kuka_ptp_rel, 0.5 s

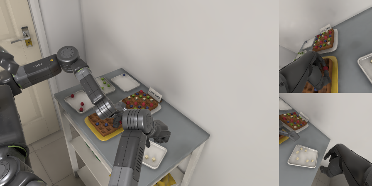R joints 111 66 -82 111 -98 78 -143, 492 -282 173, 0 0 -100, 98 18 0, 12, tips 15 27 125, 15 66 126, 6 44 74, -10 40 66, -22 39 60. L joints 108 2 -106 92 71 -98 127, 493 -23 28, 3 3 -100, -79 -61 -4, 6, tips 18 -31 106, 18 -61 108, 6 -44 69, -10 -41 62, -22 -39 56. Torso joints 234. Base. Camera 145 -672 827, 44 63 -63, 85 -53 6

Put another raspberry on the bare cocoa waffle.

R: PTP_REL {A1 -0.14, A2 -0.02, A3 -0.09, A4 0.06, A5 -0.12, A6 -0.11, A7 0.08}
R: GRIP(12.3)
L: PTP_REL {A1 1.99, A2 2.57, A3 0.30, A4 3.14, A5 1.04, A6 -0.77, A7 -0.12}
L: GRIP(10.9)
L: SET_thumb({thumb_x 0.0, thumb_y 2.0, thumb_z 0.0})
L: SET_index({index_x -1.0, index_y -3.7, index_z 0.0})
L: SET_middle({middle_x 0.0, middle_y 0.1, middle_z 4.5})
L: SET_ring({ring_x 0.1, ring_y 1.1, ring_z 3.2})
L: SET_little({little_x -0.6, little_y 0.0, little_z 1.5})
SET_torso({t1 1.0})
